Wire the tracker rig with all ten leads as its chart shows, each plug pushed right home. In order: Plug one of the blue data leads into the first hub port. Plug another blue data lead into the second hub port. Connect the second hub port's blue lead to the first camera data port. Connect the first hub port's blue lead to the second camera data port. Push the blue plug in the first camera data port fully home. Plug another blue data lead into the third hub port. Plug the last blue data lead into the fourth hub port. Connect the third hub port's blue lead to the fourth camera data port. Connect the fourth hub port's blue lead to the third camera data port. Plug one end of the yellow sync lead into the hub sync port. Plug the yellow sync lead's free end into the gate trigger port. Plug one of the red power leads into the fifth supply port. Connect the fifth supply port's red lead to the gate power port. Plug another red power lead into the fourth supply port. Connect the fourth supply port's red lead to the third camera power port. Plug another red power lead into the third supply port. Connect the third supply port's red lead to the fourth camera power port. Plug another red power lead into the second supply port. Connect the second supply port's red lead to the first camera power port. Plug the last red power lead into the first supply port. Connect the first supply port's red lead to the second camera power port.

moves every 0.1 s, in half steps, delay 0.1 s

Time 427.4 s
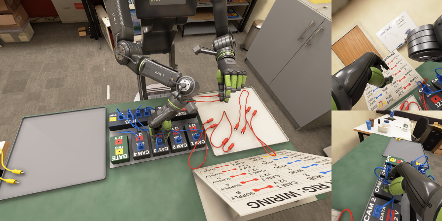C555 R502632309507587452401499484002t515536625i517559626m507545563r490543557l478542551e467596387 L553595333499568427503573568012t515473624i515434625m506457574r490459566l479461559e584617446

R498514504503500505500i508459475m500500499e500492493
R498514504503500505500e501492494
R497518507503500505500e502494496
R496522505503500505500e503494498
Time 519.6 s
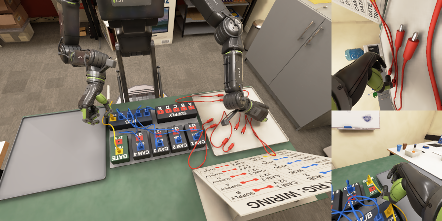C555 R449620322539577450442478422012t517528606i517566608m506544574r490540566l479539560e391619414 L614648355549564559423500563013t517473606i517433607m506457574r490460566l478461560e569581410

L505508509
L505510509
L504508510
L504506510
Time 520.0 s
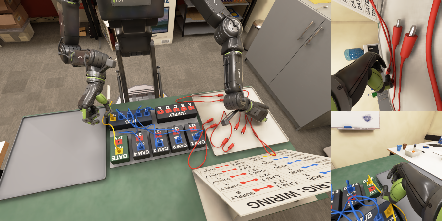C555 R449620322539577449442478422012t517528606i517566608m506544574r490540566l479539560e391619414 L616650356549565559423500563012t516472606i517433607m506457574r490460566l478461560e569582411

L504506510
L504506510t502502501e502496499
hold
hold
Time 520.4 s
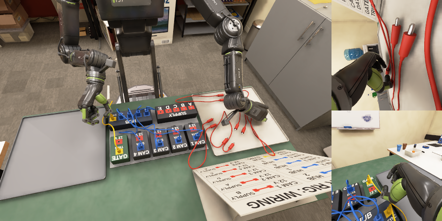C555 R449620322539577449442478422012t517528606i517566608m506544574r490540566l479539560e391619414 L616651356548565559423500563012t516472605i517433607m506457574r490460566l478461560e569581411

Lt503502502
Lt503503502
L503502508
L503500508t503503502
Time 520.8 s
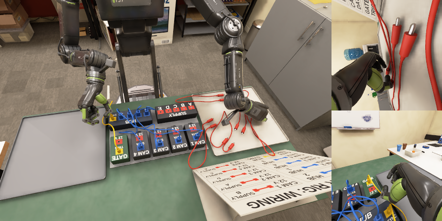C555 R449620322539577450442478422012t517528606i517566608m506544574r490540566l479539560e391619414 L616650356548565559422500563013t516473606i517433607m506457574r490460566l478461560e569581411

hold
hold
Lt502501502i500501500
Lt500496501i500505500
Lt500496500
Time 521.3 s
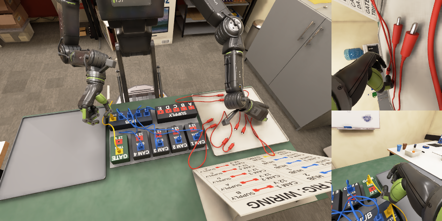C555 R449620322539577450442478422012t517528606i517566608m506544574r490540566l479539560e391619414 L616650356548565559422500563013t518473606i517433607m506457574r490460566l478461560e569581411

Lt500496500i501505500
Li501505500
Lt501499500i501505500
Lt500504500i500505500
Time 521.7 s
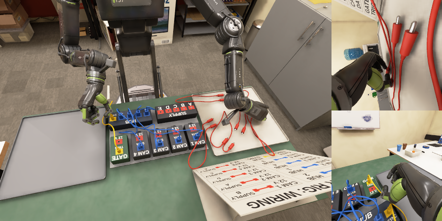C555 R449620322539577450442478422012t517528606i517566608m506544574r490540566l479539560e391619414 L616650356548565559422500563005t517468606i518439608m506457574r490460566l478461560e569581411

Lt501502500i499500500
Lt501496499i501504498m500500499r500500499l501500499
Lt502488496i502510494m500500497r500500497l501500497
Lt503482491i504516489
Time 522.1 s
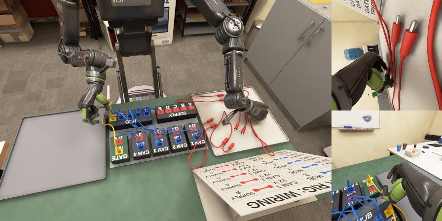C555 R449620322539577450442478422012t517528606i517566608m506544574r490540566l479539560e391619414 L616651357548565559422500563004t517468605i518442608m506457574r490460566l479461560e570581411

Lt503485492i503514491m500500497r500500497
Lt502484491m500500497r500500497l501500498
L499498503i503516490m500500497l501500498
L499496503m500500497r500500497l500500498
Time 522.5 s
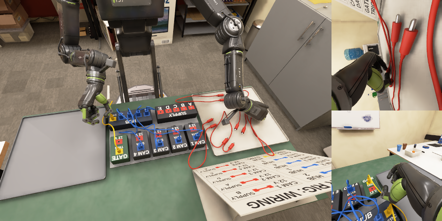C555 R449620322539577449442478422012t517528606i517566608m506544574r490540566l479539560e391619414 L616650357549565559423500563001t517466605i519443607m506457570r490460562l479461556e570581411

L499490503t503481489i504519488m500500497r500500497l500500498
L499480503
L498470501t502485492i503515491m500500497r500499497l500499498
L498464501t501490494i502511493m500500497l500499498
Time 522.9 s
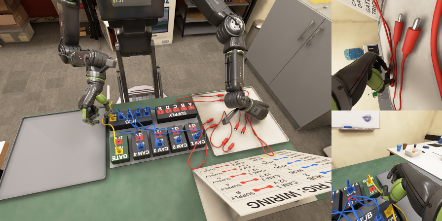C555 R449620322539577450442478422012t517528606i517566608m506544574r490540566l479539560e391619414 L616649357549565559423500563000t517465606i519444608m506457566r490460559l479461554e571580412

L498468501t501491495i502509495l500499498
L498474501m500499498r499499499
L498482501l500499499
hold
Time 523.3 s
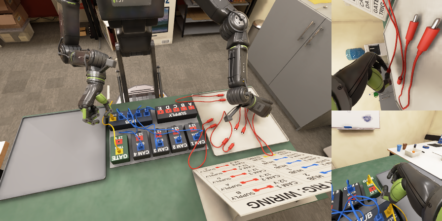C555 R449620322539577449442478422012t517528606i517566608m506544574r490540566l479539560e391619414 L617642357549564559423500563001t517466607i519444608m506456563r490459557l479459551e574577414

Lm500499500r500498499
hold
hold
R500496500500496500500 L491492501497500502500
R501494497500490500500 L482482497493500507500
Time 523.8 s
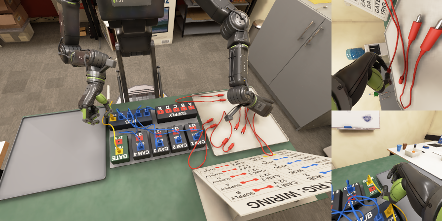C555 R449620322539577450442478422012t517528606i517566608m506544574r490540566l479539560e391619414 L616642357549565559423500563001t517466607i519444608m506455563r490457556l478459551e574577414

R504492491499482503500 L471466492486500511500
R507490484499472503500t500501500 L458452489478500518500
R508490483499466503500 L449444487473500521500
R507488481499464503500 L444440485471498522500t501489494i502511493
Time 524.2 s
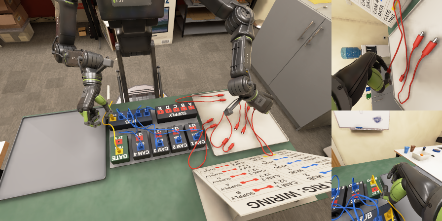C555 R451619319546578457456477413012t517528606i517566608m506544574r490540566l479539560e387616411 L609635354541577549423500564001t517466607i519444608m506455563r490457556l478459551e579573418

R510488482498462504500 L444444485471498522500t501487492i502513491
R510488482498462504500 L445450487471498522500t502485491i502514490
R509488485498464504500e455454462 L444464490470498523500t503484490i501516488e518486522
R510486489498464504500e458452463 L444480493470500523500t503482489i502518487
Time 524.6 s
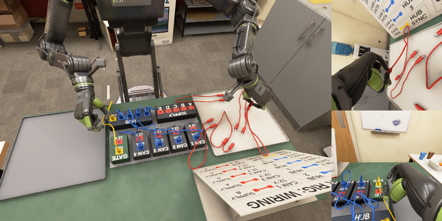C555 R454617316553579470483475405011t517528606i517566608m506544574r490540566l479539560e378609404 L596624350527591531422502563001t517465606i519444608m506455563r490457556l478459551e585569424

R509486492499462503500 L445490494471500522500t503481488i504518487
R509488492498462501500 L443496495471498522500t503483489i504516488
R508488490497464502500 L443498495470498523500t502487492i502513491l500499500
R509488492497464502500 L444498497470500523500t502492495i502509494m500500499r500500499l500499499
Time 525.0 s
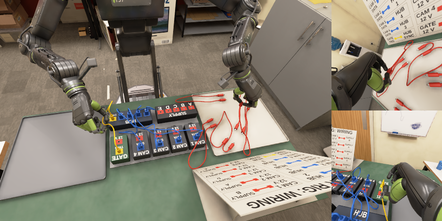C555 R457615314558580486514473405011t517529606i517566608m506544574r490540566l479539560e369596394 L582623347508599506421503561001t517465606i519444608m506455563r490457556l478458551e588570431

R509486492497462502500 L444498497471500522500
R509486492497464502500 L443498495471500522500t501492496
R508488490495464503500 L439500496471498522500
R511488491495464503500 L431500498474496519500t501494498i501505498m500500501r500500501l500500501
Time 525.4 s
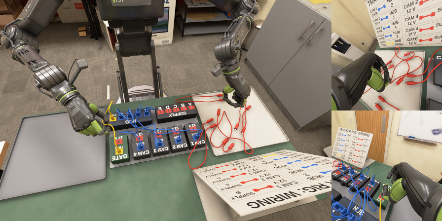C555 R460613312558581498537472411011t517529606i517566608m506544574r490540566l479539560e367588388 L570623345493599487421503561000t518461603i520449605m506455562r490457555l478458550e589572435

R511488491496464500500 L418500501479492515500t501492497i501507497e488522491
R512488493496462500500 L405498502482490513500t499499503i499500503m500501513r500503511l501503510e478528476
R512486493496462500500 L396500503483490511500t499498502l501503509e467538466
R513486494494464499500 L393502502483488511500t500497502e459546460
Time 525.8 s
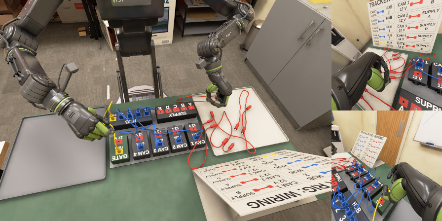C555 R462611310555582512560470426011t517529606i517566608m506544574r490540566l479539560e371584381 L551623344484594471417503555000t518460606i520449607m506457569r490459561l478460555e586577434

R512488497493472500500 L411500504486490508500t501495497i501505497m500500502r500500502l500500501
L454498502t501498498i501503498m500500497r500500497l500500497
R501496502498496501500
L502498503500500500500t500498499m500500497r500500497
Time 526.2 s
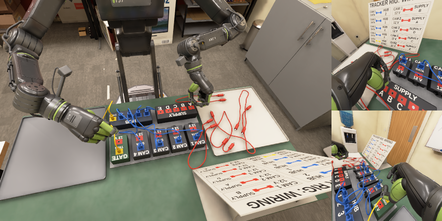C555 R464610310553583518572468438011t517529606i517566608m506544574r490540566l479539560e378584377 L536623344482591462414503550000t518460606i520449608m506456572r490460563l478461557e579584428

Lm500500497r500499498l501499498
hold
Lt500498499r500499499 B500499502
Lm500500499 B499493512
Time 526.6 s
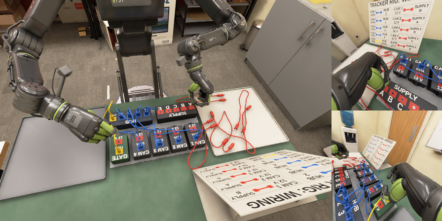C555 R464609310553583518572468438011t517529606i517566608m506544574r490540566l479539560e378584377 L536623344482591462413503550000t517460606i520449608m506456569r490459561l479460555e579584428

Lr500500499 B497482528
B495471545
L489494502i500502499 B494463555
B494461559
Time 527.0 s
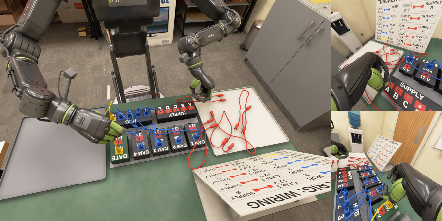C555 R470609310551583523578468446011t517529606i517566608m506544574r490540566l479539560e378584370 L539623352485591461409503541000t517460606i520449608m506456568r490459561l479460555e574584437

B495464556
Lt500499499 B496471546
B497481530
hold
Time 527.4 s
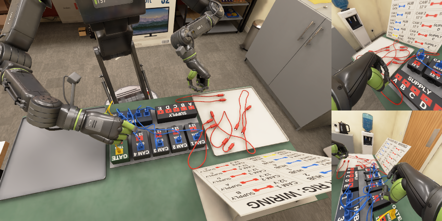C555 R477610311547583531585467458011t517529606i517566608m506544574r490540566l479539560e378584356 L538623363492591459404503527000t517460606i519449608m506456568r490459561l479460555e561584454

hold
hold
hold
hold
